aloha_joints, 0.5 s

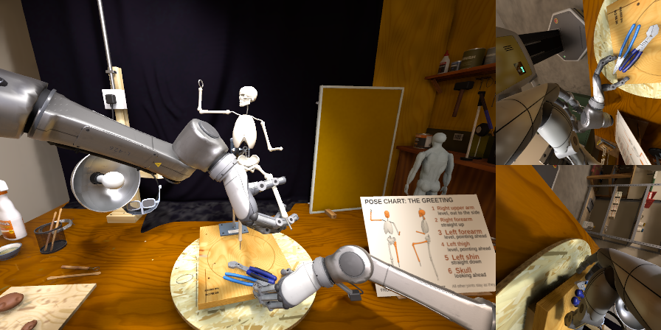R joints 48 56 -49 103 -77 43 63, 597 -75 72, 74 43 -52, -60 77 -21, 78, tips 11 4 133, 25 99 135, -4 98 135, -16 97 132. L joints 133 51 -128 103 10 46 -35, 544 -76 333, 30 -91 -30, 67 -3 74, 66, tips 8 18 130, 25 -83 136, 5 -47 124, -18 -72 137. Torso joints 555. Base. Head 0 15. Camera 138 -1 544, 97 0 -25, 0 -100 0
[2.316, 0.893, -2.230, 1.800, 0.181, 0.798, -0.615, 0.64, 0.008, 0.018, 0.130, 0.025, -0.083, 0.136, 0.005, -0.047, 0.124, -0.018, -0.072, 0.137, 0.837, 0.983, -0.861, 1.802, -1.347, 0.749, 1.096, 0.76, 0.011, 0.004, 0.133, 0.025, 0.099, 0.135, -0.004, 0.098, 0.135, -0.016, 0.097, 0.132, 0.555, 0.000, 0.000, 0.000, -0.001, 0.262]

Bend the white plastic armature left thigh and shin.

[2.247, 0.884, -2.219, 1.785, 0.203, 0.811, -0.634, 0.51, 0.015, -0.023, 0.138, 0.025, -0.083, 0.135, 0.005, -0.047, 0.124, -0.019, -0.068, 0.136, 0.867, 0.978, -0.902, 1.786, -1.400, 0.776, 1.122, 0.74, 0.011, 0.004, 0.133, 0.025, 0.099, 0.135, 0.022, 0.095, 0.136, -0.015, 0.099, 0.131, 0.552, 0.000, 0.000, 0.000, -0.001, 0.263]
